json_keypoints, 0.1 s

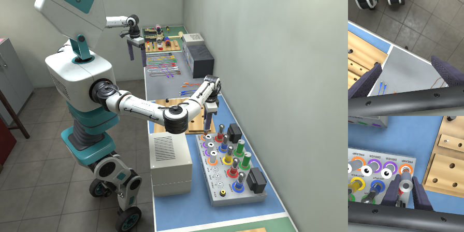R 434 -466 156, 1 0 -100, 61 80 1, 29. L 480 177 283, 0 0 -100, 0 100 0, 128. Base. Camera -259 -953 916, 52 56 -64, 72 -69 -1
{"right": {"points": [433.0, -466.3, 276.2, 419.1, -485.5, 156.0, 448.7, -446.5, 156.3]}, "left": {"points": [479.5, 176.9, 402.6, 479.6, 250.9, 282.6, 479.7, 102.9, 282.6]}, "base": [0.0, 0.0, 0.000]}

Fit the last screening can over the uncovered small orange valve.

{"right": {"points": [433.0, -466.4, 271.2, 427.9, -474.0, 151.1, 440.0, -458.0, 151.2]}}
